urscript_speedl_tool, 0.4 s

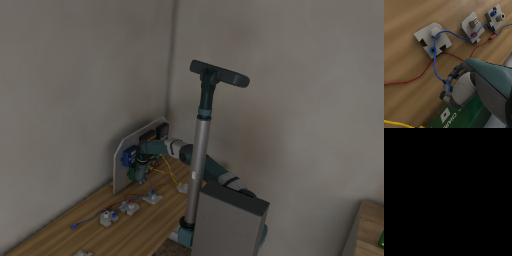R -148 1150 1719, 18 76 62, -39 64 -67, 1, tips 19 35 106, 20 56 107, 6 45 62. Base. Camera 2020, 5 42 91, 99 -11 0

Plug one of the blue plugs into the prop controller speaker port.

speedl(in_tool([-0.010, 0.004, 0.003, -0.02, -0.07, -0.08]), a=5)
rq_move(255)
set_thumb([0.000, 0.000, 0.000])
set_index([0.000, 0.000, 0.000])
set_middle([0.000, 0.000, 0.000])
set_base([0.000, 0.000, 0.000])
